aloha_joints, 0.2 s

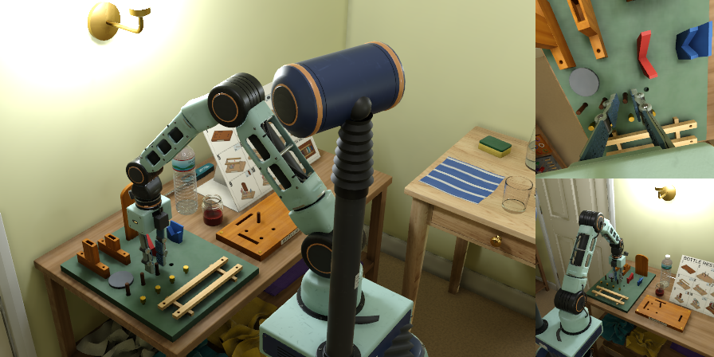R joints -7 35 2 103 -2 42 10, 519 74 840, 0 0 -100, 0 -100 0, 28. Torso joints 309. Base. Camera -569 975 1964, 53 -66 -53, -78 -62 0
[-0.118, 0.615, 0.040, 1.798, -0.031, 0.731, 0.174, 0.20, 0.309, 0.000, 0.000, 0.000]

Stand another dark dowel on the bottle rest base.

[-0.118, 0.621, 0.040, 1.801, -0.032, 0.719, 0.175, 0.20, 0.309, 0.000, 0.000, 0.000]
